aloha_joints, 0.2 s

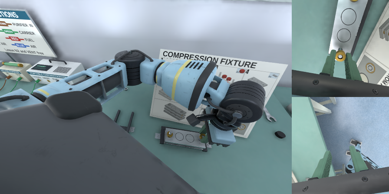R joints 127 85 -83 134 101 -101 -69, 340 -371 171, 1 -1 -100, -87 -49 -1, 41. L joints 108 11 -84 101 -99 96 29, 428 -22 73, 1 0 -100, 87 48 1, 21. Torso joints 393. Base. Head 39 50. Camera 180 48 472, 50 40 -76, 62 -78 0
[1.891, 0.185, -1.458, 1.767, -1.727, 1.681, 0.499, 0.19, 2.221, 1.490, -1.457, 2.346, 1.760, -1.756, -1.206, 0.37, 0.393, 0.000, 0.000, 0.000, 0.674, 0.869]

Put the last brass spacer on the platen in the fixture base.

[1.881, 0.186, -1.465, 1.766, -1.738, 1.672, 0.497, 0.00, 2.221, 1.490, -1.457, 2.346, 1.760, -1.756, -1.206, 0.37, 0.393, 0.000, 0.000, 0.000, 0.673, 0.869]
